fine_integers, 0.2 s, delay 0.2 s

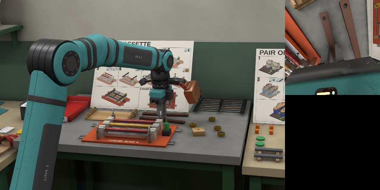R 819 7 14, 0 0 -100, 99 15 0, 17. Camera -598 -880 598, 79 54 -28, 55 -83 -4
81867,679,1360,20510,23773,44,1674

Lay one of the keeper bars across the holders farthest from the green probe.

80707,1314,5134,17698,25960,25,0
